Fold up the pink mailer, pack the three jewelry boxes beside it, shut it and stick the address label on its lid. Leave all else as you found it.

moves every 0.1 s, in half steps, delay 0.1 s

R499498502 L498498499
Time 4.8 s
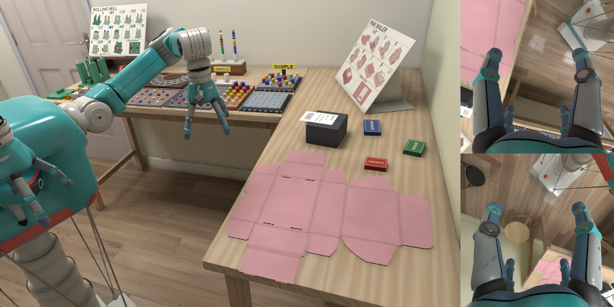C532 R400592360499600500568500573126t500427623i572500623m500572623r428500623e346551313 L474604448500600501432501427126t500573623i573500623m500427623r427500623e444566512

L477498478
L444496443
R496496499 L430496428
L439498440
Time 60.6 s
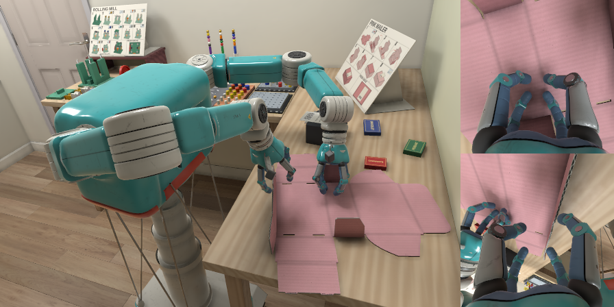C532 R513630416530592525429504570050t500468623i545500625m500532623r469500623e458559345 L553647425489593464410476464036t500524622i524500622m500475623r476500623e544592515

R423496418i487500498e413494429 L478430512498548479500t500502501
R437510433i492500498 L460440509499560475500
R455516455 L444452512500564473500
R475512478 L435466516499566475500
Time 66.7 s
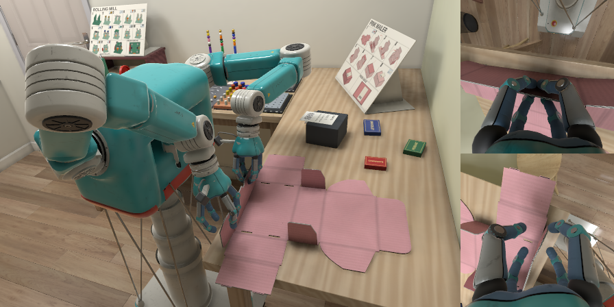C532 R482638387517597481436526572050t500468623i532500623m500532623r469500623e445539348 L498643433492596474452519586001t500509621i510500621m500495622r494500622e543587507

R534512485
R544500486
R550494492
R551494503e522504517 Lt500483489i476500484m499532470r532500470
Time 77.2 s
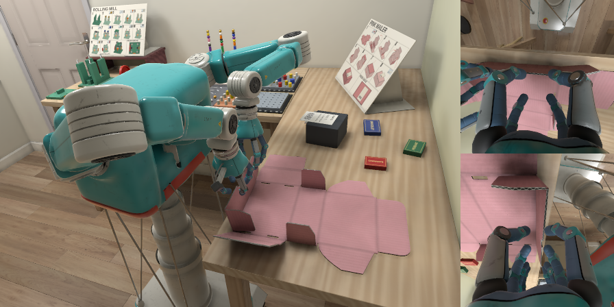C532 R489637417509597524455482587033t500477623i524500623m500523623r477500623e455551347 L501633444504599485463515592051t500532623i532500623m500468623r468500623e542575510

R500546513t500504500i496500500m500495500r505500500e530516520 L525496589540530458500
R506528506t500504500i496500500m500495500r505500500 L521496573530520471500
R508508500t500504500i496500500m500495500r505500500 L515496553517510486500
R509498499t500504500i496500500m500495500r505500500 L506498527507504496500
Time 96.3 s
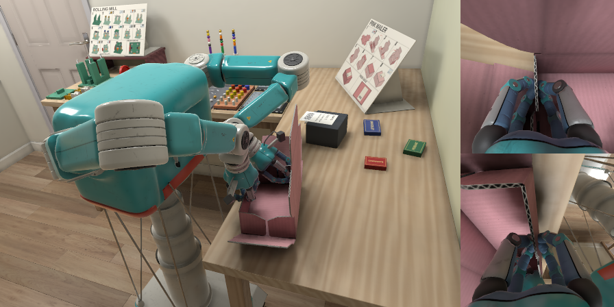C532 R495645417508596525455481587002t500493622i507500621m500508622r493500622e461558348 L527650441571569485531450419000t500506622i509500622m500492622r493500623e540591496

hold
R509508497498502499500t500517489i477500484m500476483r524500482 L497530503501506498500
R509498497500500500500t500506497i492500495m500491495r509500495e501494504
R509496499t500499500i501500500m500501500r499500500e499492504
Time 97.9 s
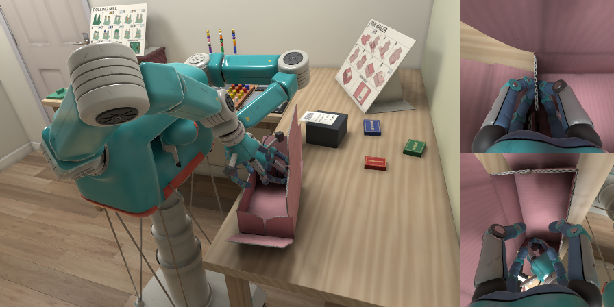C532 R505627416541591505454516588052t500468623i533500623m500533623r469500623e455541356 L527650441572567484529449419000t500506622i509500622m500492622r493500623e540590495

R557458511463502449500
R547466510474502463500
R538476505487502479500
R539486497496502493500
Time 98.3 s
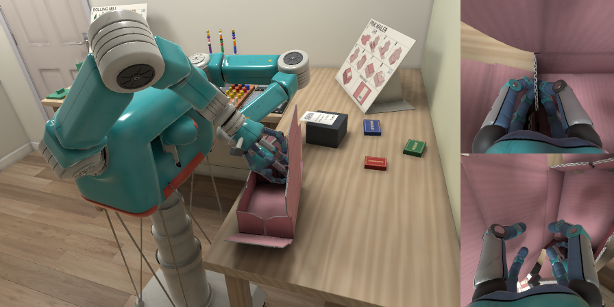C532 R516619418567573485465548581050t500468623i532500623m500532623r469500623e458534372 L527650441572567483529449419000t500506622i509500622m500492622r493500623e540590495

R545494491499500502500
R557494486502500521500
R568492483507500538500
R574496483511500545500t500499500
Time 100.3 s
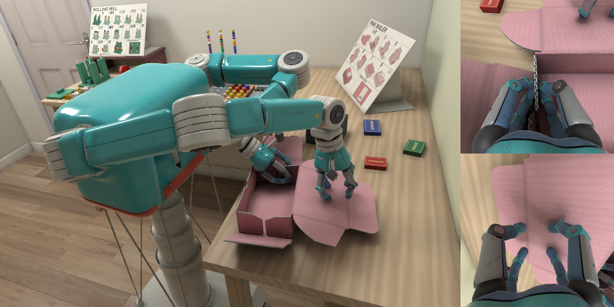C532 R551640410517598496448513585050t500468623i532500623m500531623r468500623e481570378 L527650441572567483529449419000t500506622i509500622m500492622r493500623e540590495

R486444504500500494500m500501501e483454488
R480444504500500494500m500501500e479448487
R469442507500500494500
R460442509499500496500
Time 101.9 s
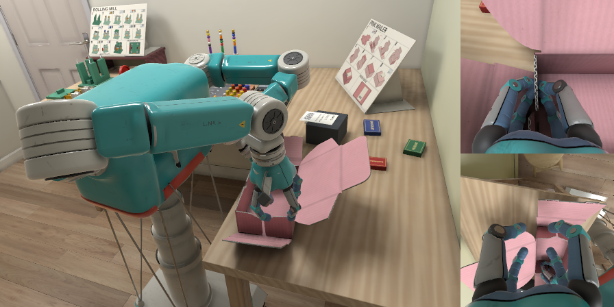C532 R511619371511599507447499585050t500468623i532500623m500532623r468500623e443551337 L526650441572567483528449419000t500506622i509500622m500492622r493500623e540590495

R445548412507500511500e443534455
R452558425507498511500e454534465
R468560448
R483552472501500502500
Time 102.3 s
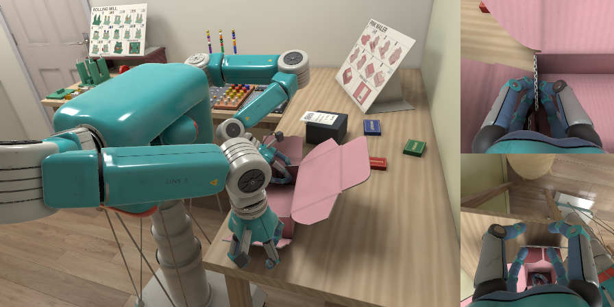C532 R498631352504599513446491584050t500468623i532500623m500532623r468500623e429559327 L526650441572567483528449419000t500506622i509500622m500492622r493500623e540590495

R497530491
R501510498
hold
hold
R499514525500504500500
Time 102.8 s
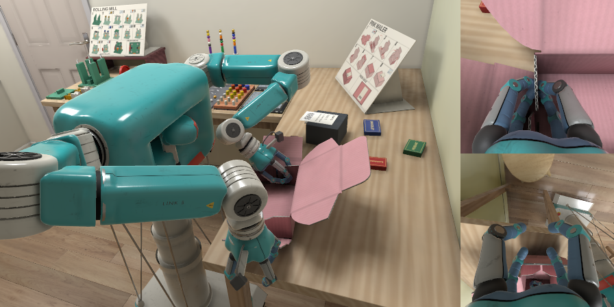C532 R497635351504599513447491584050t500468623i532500623m500532623r468500623e428561326 L526650441572567483528449419000t500506622i509500622m500492622r493500623e540590495

R496526553502506501500
R503516566508504500500
R511494566516502496500
R516482563525502493500e508502502
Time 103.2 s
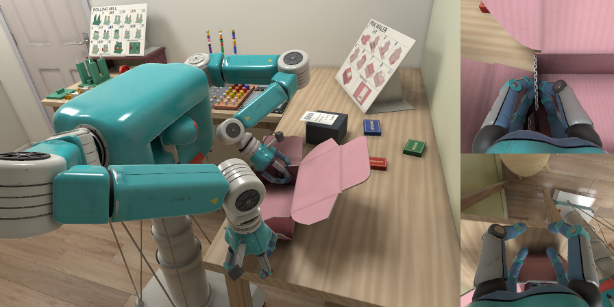C532 R497639360504599516449489585050t500468623i532500623m500532623r468500623e431562326 L526650441572567483528449419000t500506622i509500622m500492622r493500623e540590495

R517480562534500492500e501510496
R517482560541498490500e495522490
R518484558545498489500
R519492560543500488500
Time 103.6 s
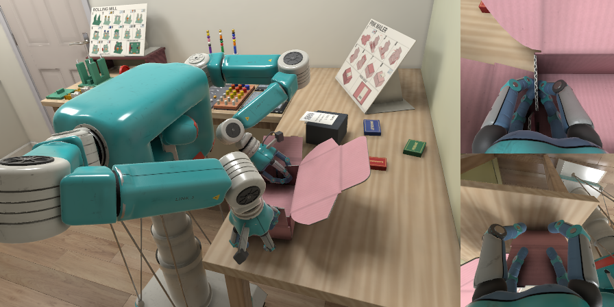C532 R500635374510592538448472581050t500468623i532500623m500532623r468500623e432564326 L526650441572567483528449419001t500506622i509500622m500492622r493500623e540590495

R520504565541500490500
R519520567530500492500
R517528560514500496500e537522509
R512522543489500503500
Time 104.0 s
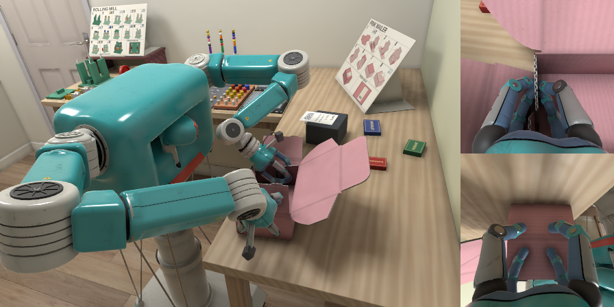C532 R505636390517576563445454570050t500468623i532500623m500531623r470500623e436574324 L526650441572567483528449419000t500506622i509500622m500492622r493500623e540590495

R507514525468500509500m500501501
R507512512458502508500r498500501
R506518506455502503500
R507526504453502496500m500501501e546432560
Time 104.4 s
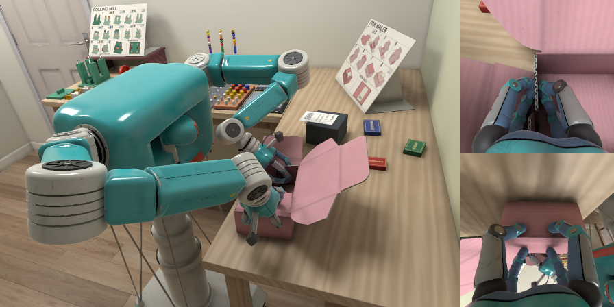C532 R506639395514586549447465577049t500468623i532500623m500531622r468500623e443566330 L526650441572567483528449419001t500506622i509500622m500492622r493500623e540590495

R507538504454504492500m500500503e549440565
R506540500468504494500m500500505e538468547
Rt500502499m500501508r501500500
Rt500505499i494500499m500502507r505500499
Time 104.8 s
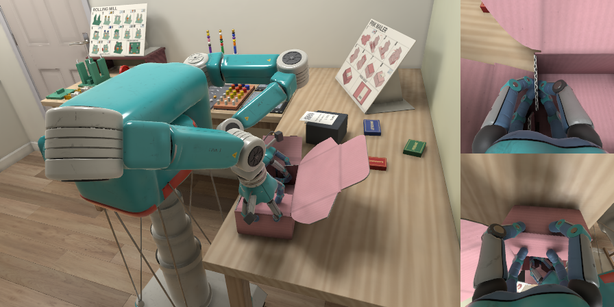C532 R506638396519595526447487584052t500466624i533500624m500531617r468500623e449554339 L526650442572567483528449419000t500506622i509500622m500492622r493500623e540590495

Rt500509497i489500497m500497505r510500497
R505538491t500512496i484500495m500492503r516500495
R502516494t500513496i483500494m500491503r516500495
R500496500i482500494m500490503r516500495
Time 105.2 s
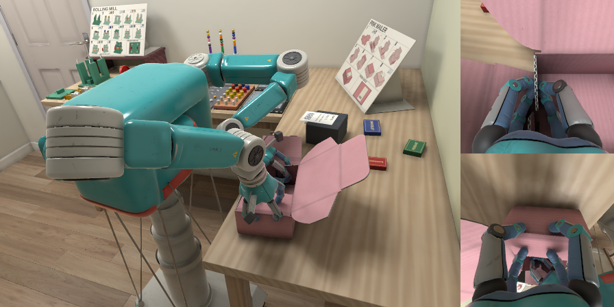C532 R507639396518595526447487584050t500468623i533500623m500532616r469500622e449554339 L526650442572567483529449419000t500506622i509500622m500492622r493500623e540590495

R499494502m500489502 L500518500501502502500e498494493
R501496502t500507498i488500497m500493502r500500501 L500508500501500502500e495476488
Rt500503499i493500498m500497501r493500503 L500506500e495482488
Rt500501500i496500499m500502502r491500504 L498506499
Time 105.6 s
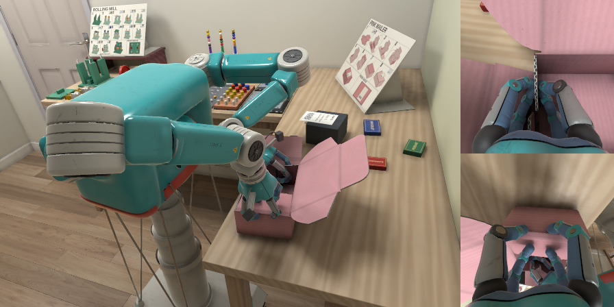C532 R506637396517596524448489584042t500473622i529500623m500528620r484500618e448553340 L526650442572568484529450419000t500506622i509500622m500492622r493500623e539587494

Rt500499500i498500499m500505502r492500502
Rt500498500i499500499m500506502r494500501
Ri499500500m500507502r495500501
Rt500498501i499500500r496500501
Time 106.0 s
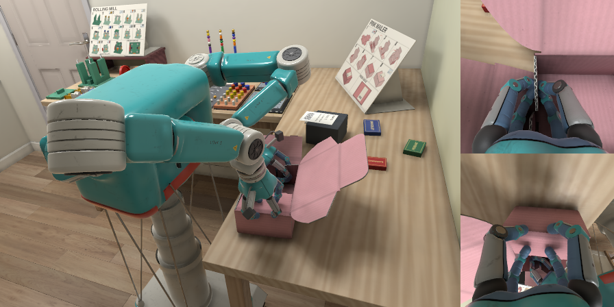C532 R506637396518596523447490584043t500472622i530500623m500528621r474500622e449552341 L526649442572567484529450419000t500506622i509500622m500492622r493500623e539586493

Rt500498501i499500500m500506502r497500501
Ri499500500
Rr498500501 L498506499501502504500
Ri500500499m500504501 L501504498503502509500
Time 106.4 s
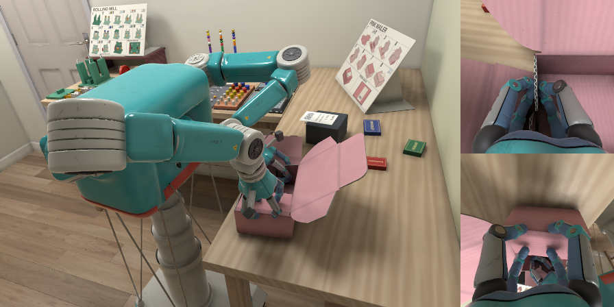C532 R506637396518596523447490584048t500470623i531500623m500532622r471500623e449552341 L526649442572567484529449419000t500506622i509500622m500492622r493500623e539586493

L503502497504502516500
Ri499500500r499500500 L501502498502500513500
Ri499500500
R501506498t500499500
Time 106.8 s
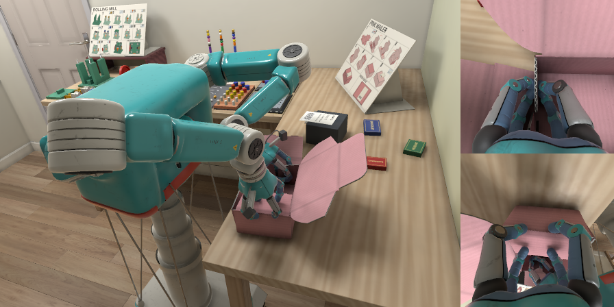C532 R506637396518596523448490584049t500470623i532500623m500533622r470500623e449552341 L527649442567572485533453418000t500506622i509500621m500492622r493500623e540585496

R501510498 L498502499501502502500
R501514498
R501518498t500501500i496500499m500500501r503500499
Rt500504499i492500498m500496501r507500498
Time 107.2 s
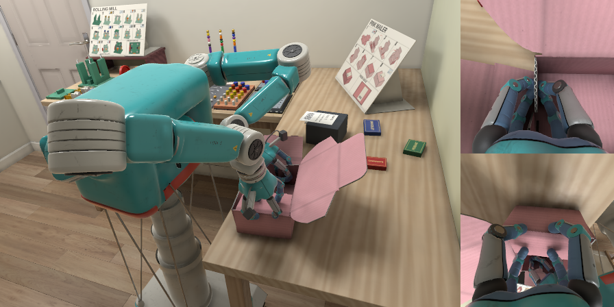C532 R506637396518595523448490584050t500470622i532500623m500533621r469500623e449553341 L527649442568572485532453418000t500506622i509500621m500492622r493500623e540585496

Rt500505499i491500498m500494500r509500497
Rt500504500i494500499m500493500r506500499
Ri494500499m500493499r503500499
Rt500502500i497500500m500495500r499500501
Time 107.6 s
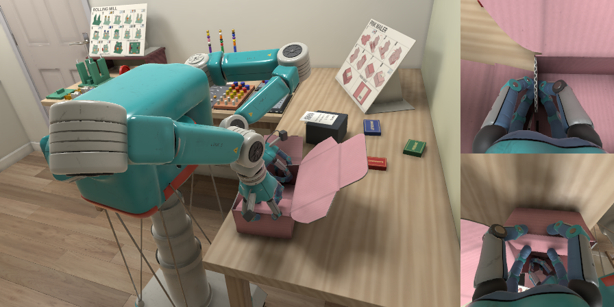C532 R506639396518596523448490585048t500472622i529500622m500533622r477500621e449553341 L527649442568572485532453418000t500506622i509500622m500492622r493500623e540585496

Rt500501500i499500500m500497500r497500501
Rt500499500i501501501m500499500r495500501 L498504499
R501504496t500499501i502501501m499500500r495500501 L496508499498502493500
R500500492t500499501m500501501r496500501e499496502 L494514500496502484500e490504470
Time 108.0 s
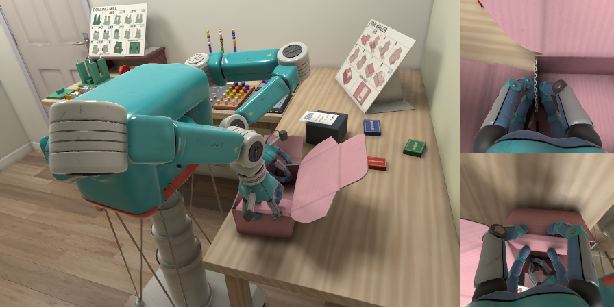C532 R506639396518596523448490585049t500471622i529500622m500533622r474500622e449553341 L527649442568572485532452418000t500506622i509500622m500492622r493500623e540585496

R500510492t500499501r497500501 L495514503497500489500e491498474
R502520494m500501500 L498512501499500498500e497504491
R503526497m500500501r498500500 L498512501
R503526497t500501500i499500500r500500501
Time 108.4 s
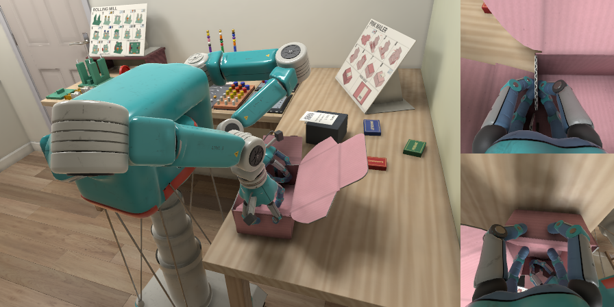C532 R507641395518596523448490584051t500470623i530500623m500535622r471500623e450553341 L526649442572567483529449419000t500506622i509500622m500492622r493500623e539584492

R501518496r501500500
Rm500499500r501500500
R501502496
hold
R501502496497500497500
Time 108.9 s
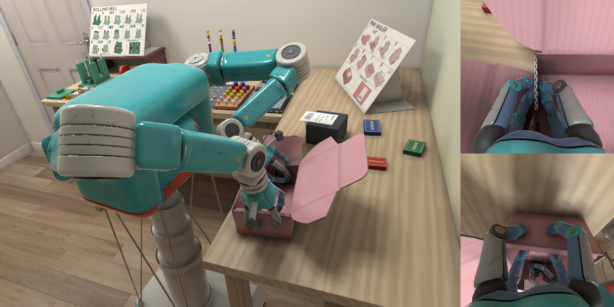C532 R507644395518596523448490585052t500470623i530500623m500536623r471500623e451555341 L526649442572567483529449419000t500506622i509500622m500492622r493500623e539584492

R504510495490502486500r499500500
R506518495483502474500 L498514501
R507520496481502467500e507482517 L498518501499502496500e496508486
R507520496481502467500e516498515 L498522501500500494500e492506479
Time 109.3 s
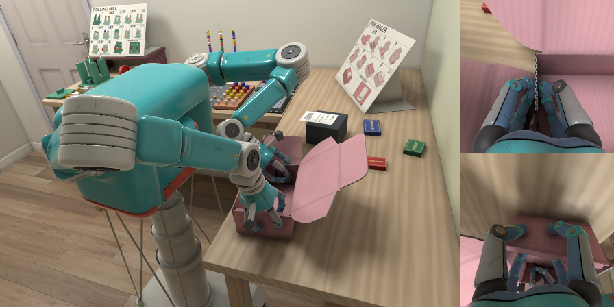C532 R508646395528595517448500585052t500471623i530500623m500536623r471500623e452552344 L526649442572567483529449419000t500506622i509500622m500492622r493500623e539584492

R511518491481504467500e515502511 L498524501500500494500e493508481
R517512486481506467500e517534493
R520510483479506466500t500498500i502500500m500495500r498500500
R522506484482506469500m500494500
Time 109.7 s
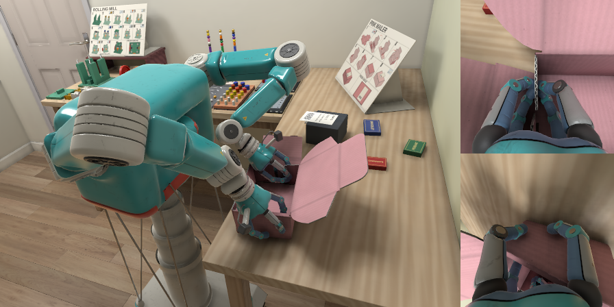C532 R510650393550587504453524585052t500471623i530500623m500536623r470500623e455554345 L526649442573566483528448419000t500506622i509500622m500492622r493500623e538582491

R513502491489504482500t500498500m500493500
R506498495m500493500
hold
R500498500500500500500m500493499 L500498500500500500500
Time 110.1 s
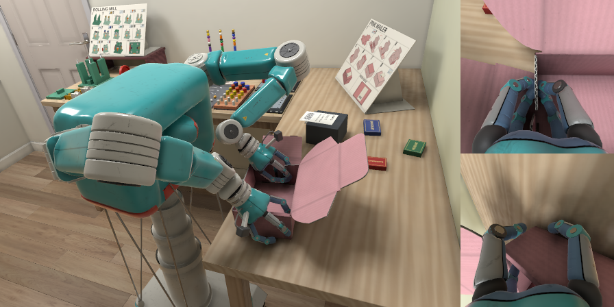C532 R513650391562579495459537583052t500469623i531500623m500534624r469500623e458560344 L526649442573566483528448419000t500506622i509500622m500492622r493500623e538582491

Rr498500500
R500498500r499500500 L502500499
hold
hold
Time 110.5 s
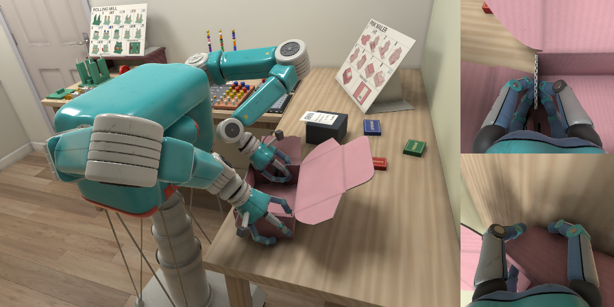C532 R513650391562579495459537584049t500469623i531500623m500531623r468500623e458560344 L526649441572567484529449419001t500506622i508500622m500492622r493500623e538581491

R501500498 L499510502
R501500496498500499500m500497499 L499518502499500496500
L501524504499502496500
L501530504501502496500
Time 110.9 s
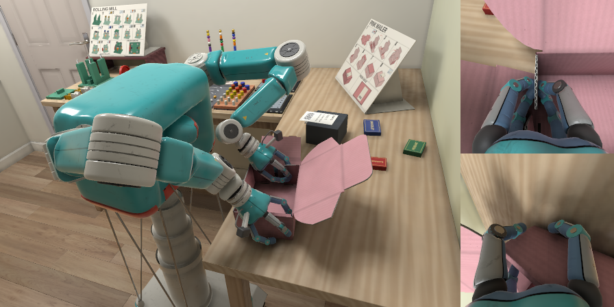C532 R513650391562578495459538583049t500469623i531500623m500531623r468500623e458560344 L526649441574566483528448420001t500506622i508500622m500492622r493500623e538582491

Rm500497499 L501530504501500496500
Rm500498499
hold
Rm500498499
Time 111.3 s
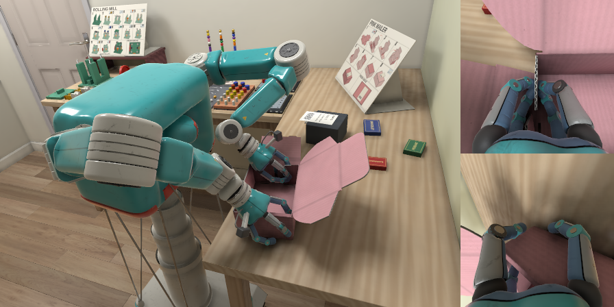C532 R513651391562578494460538583049t500469623i531500623m500531623r468500623e458561344 L526649441573566483528448419000t500506622i508500621m500492622r493500623e538582491

R502498501498500499500t500504500i496500500r504500500
R502496501489496496500t500505500m500499500
R500494500477492493500t500505500i495500500m500500501r505500500
R499492502470490489500t500503500i496500500m500500501r504500500
R499492502468490488500t500505498i492500497m500490497r508500497
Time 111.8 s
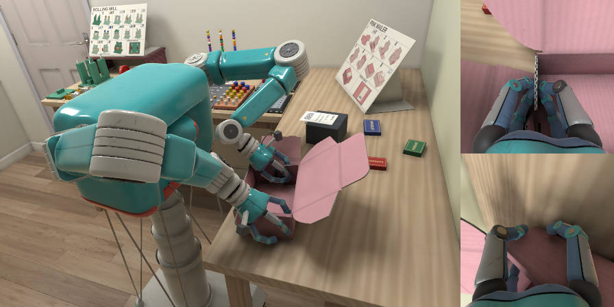C532 R513650391564576490458546578046t500473623i528500623m500532623r472500623e460560346 L526649441573566483528448419000t500506622i508500621m500492622r493500623e538582491

R499494502469490491500t500512494i482500492m500477491r518500492
R498494501471492493500t500520490i472500485m500466483r528500485
R500494500477496493500t500515493i479500490m500471487r521500490
R500498500487498496500t500507498i495500499m500488496r505500499
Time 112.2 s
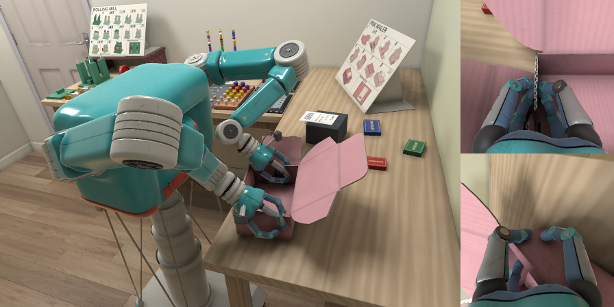C532 R513648391571567478456566561024t500482619i511500616m500519619r489500616e466559354 L526649441573566483528448419000t500506622i508500621m500492622r493500623e538582491

R500504500t500503500i502500503m500494499r498500503
R500514500t500501500i505500503m500497500r495500503
R502520501t500500501i506500504m500499501r493500504
R502524501t500498501i507500503m500499501r493500503
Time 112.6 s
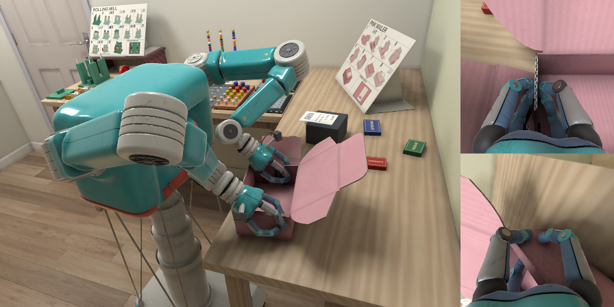C532 R512648391571566477457568560025t500481621i512500619m500520620r488500618e466559355 L526649441573566483528448419001t500506622i508500621m500492622r493500623e538582491

R502528499t500497501i507500502m500501501r494500502
R502532499t500497501m500502502r495500502
R502534499i504500501m500503502r496500501
R502536499t500498501i503500501m500504502r497500501
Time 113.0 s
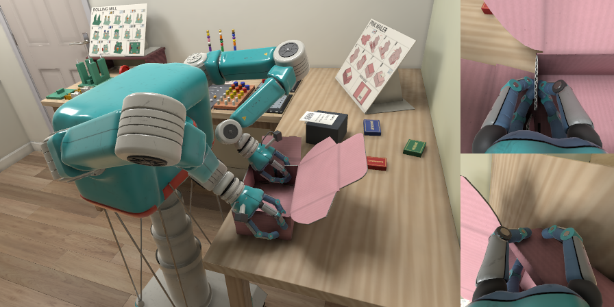C532 R512649391570568478455566560027t500478622i520500621m500519620r480500621e466559354 L526649441573566483528448419001t500506622i508500621m500492622r493500623e538582491

R503536497m500505502r497500501
Ri502500501
Rt500499500
hold
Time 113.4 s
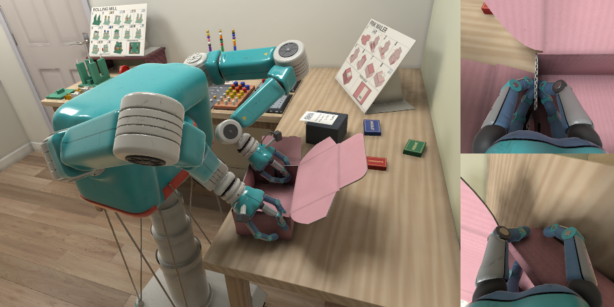C532 R512650391568570479452564560032t500476623i522500622m500522622r477500623e466559354 L526649441573566483528448419001t500506622i508500621m500492622r493500623e538582491

Ri501500500m500502501r499500500
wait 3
R505530497492504485500
hold
hold
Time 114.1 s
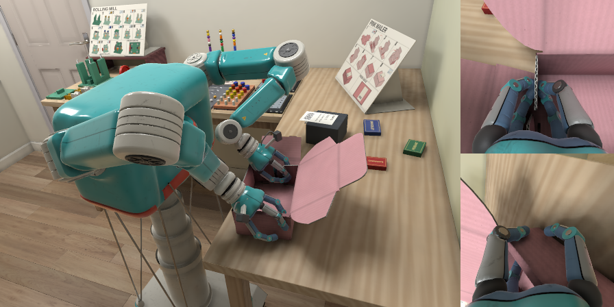C532 R512650391568570479452564560034t500475623i524500623m500523623r476500623e466559354 L526649442573566483528448419000t500506622i508500621m500492622r493500623e538582491

hold
R504532495 L513528500
R504534495 L517528499
hold
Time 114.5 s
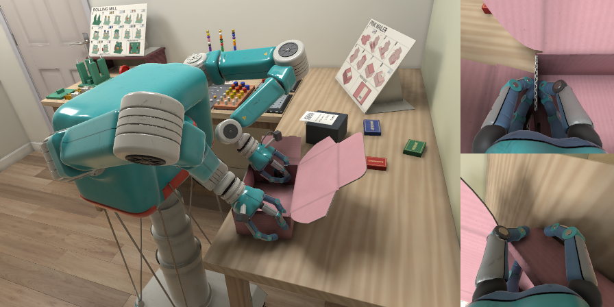C532 R512650391568570479452564560035t500475623i524500623m500523623r476500623e466559354 L526649442573566483528448419000t500506622i508500621m500492622r493500623e538582491

L517528499
hold
Rt500501500r501500500
Ri499500500m500499500
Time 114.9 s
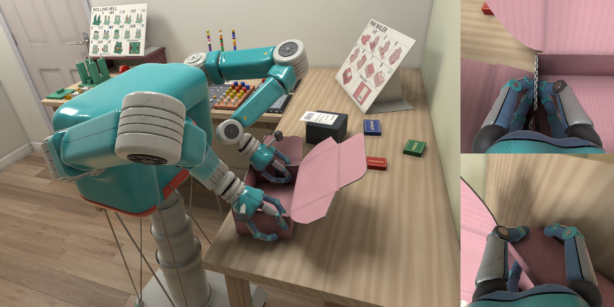C532 R512650392568570478453565560035t500475623i524500623m500524623r476500623e466559354 L527649441573566483528448419000t500506622i508500621m500492622r493500623e538582491

hold
hold
R504524493t500506499i495500499m500497499r504500499 L506516502t500484489i477500483m500524483r525500481
R504516493t500512497i486500495m500488495r514500495 L499504502501500498500t500494497i491500495m500509495r509500495
Rt500519493i477500489m500478489r523500489 L500500500t500501500i501500500m500499500r499500500
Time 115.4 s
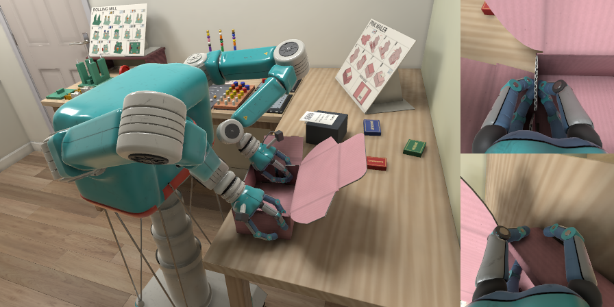C532 R512650392568570478453565560033t500476623i521500622m500523623r478500622e466559355 L527649441573566483528448419001t500506622i508500621m500492622r493500623e538581491

R504516493t500519491i478500488m500476487r522500488 L498496501500500500500t500502500i502500500m500498500r498500500
Rt500514494i490500495m500483492r510500495 L488470505505500518500t500503500i503500500m500497500r497500500
Rt500509496i497500499m500487495r503500499 L477438506511500539500t500504500i504500500m500496500r496500500
Rt500507498i501500501m500491497r499500501 L471418506512500550500t500514500i513500500m500487499r485500499
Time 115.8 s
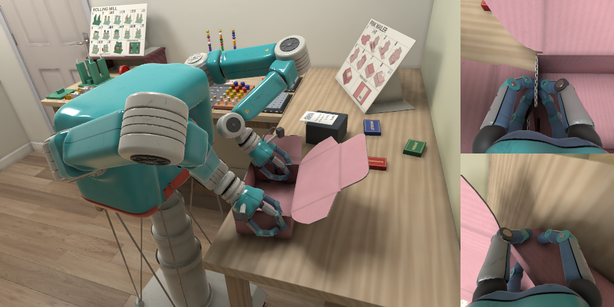C532 R512650392569569478454565560026t500481622i510500618m500521622r489500618e466559355 L525645442566574485533454418008t500510622i512500622m500488623r490500623e538579494

Rt500505498i503500502m500494498r497500502 L476416503509496551500t500522500i523500500m500478499r479500499
Rt500504499i504500502m500496499r496500502 L500412494492476541500t500522501i524500501m500477501r476500500
Ri504500502r496500502 L524410482474454530500t500516501i516500501m500484501
Rt500500499i506500502m500497499r494500502 L547418470468444524500
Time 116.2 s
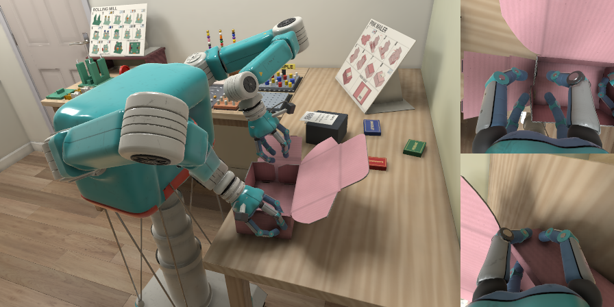C532 R512650391569569477454566560028t500480623i513500620m500522623r486500620e466559355 L522627442539591489555467423049t500531623i532500623m500469623r470500623e539568507

L564432461470442522500
Rt500499499i505500501m500498499r496500501 L577446453472440525500
Rm500498500r497500501 L583458448472440525500
L587470447473440525500
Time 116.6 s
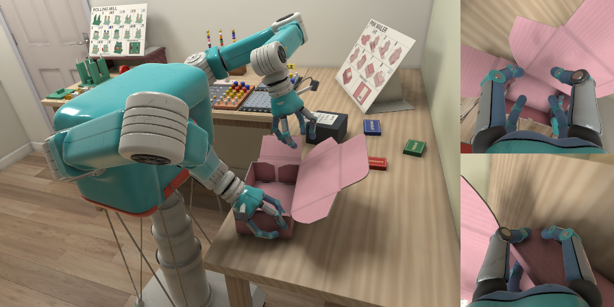C532 R512650392569569477454566559030t500479623i519500622m500522623r481500622e466559355 L538612432527594482590468469060t500537624i536500623m500464623r463500623e540566512

L587478447475440526500
Rt500502500i499500500m500496499r501500500 L590482444477440528500
L592486445479440529500
L592494445480438530500
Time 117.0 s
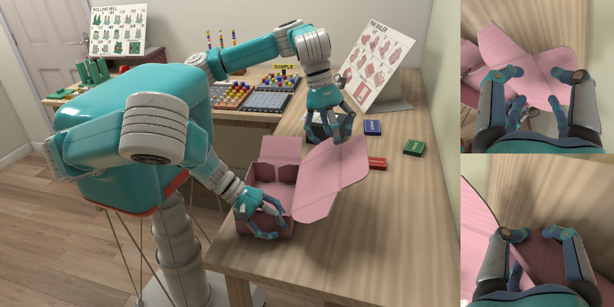C532 R512650392569569477454566559030t500479623i520500622m500522623r480500622e466559355 L554608422518595476598484511060t500537624i536500623m500464623r463500623e540569507

Rm500497499 L590498446483442528500
Rt500500499i501500500r499500500 L572504455488460519500
Rm500498499 L551510470493478508500
L527506485497490503500
